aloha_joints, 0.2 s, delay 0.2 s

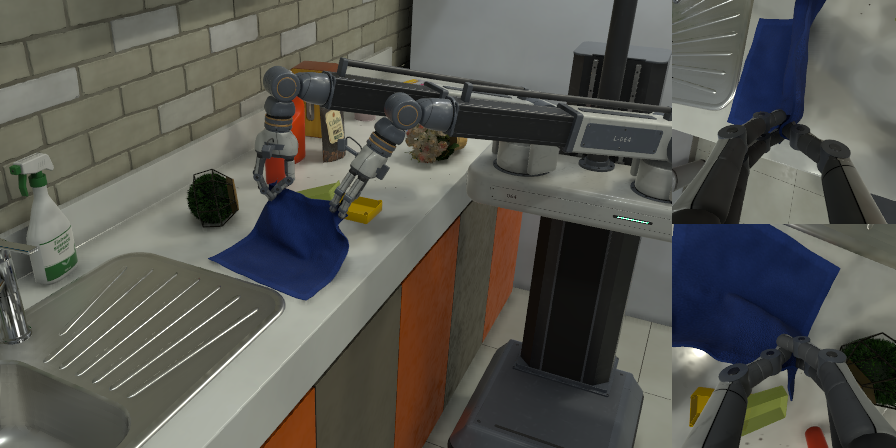R joints 39 104 248 0 -97 33, 582 -595 127, 10 -7 -99, 31 -95 10, 0, tips 0 0 143, 12 0 146, -12 12 147. L joints -49 100 251 -1 -67 52, 570 -431 120, 36 -40 -84, -93 -12 -34, 0, tips 0 4 146, 12 -6 147, -12 -5 147. Torso joints 622. Camera 1762 197 766, -79 -42 -45, -47 88 0
[-0.861, 1.743, 0.251, -0.016, -1.173, 0.910, 0.00, 0.000, 0.004, 0.146, 0.012, -0.006, 0.147, -0.012, -0.005, 0.147, 0.676, 1.811, 0.248, 0.007, -1.686, 0.577, 0.00, 0.000, 0.000, 0.143, 0.012, 0.000, 0.146, -0.012, 0.012, 0.147, 0.622]

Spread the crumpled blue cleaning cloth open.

[-0.918, 1.669, 0.233, -0.011, -1.206, 0.969, 0.00, 0.000, -0.026, 0.126, 0.012, 0.020, 0.134, -0.012, 0.019, 0.133, 0.735, 1.724, 0.217, 0.007, -1.690, 0.517, 0.00, 0.000, 0.009, 0.138, 0.012, -0.009, 0.141, -0.012, 0.001, 0.142, 0.622]
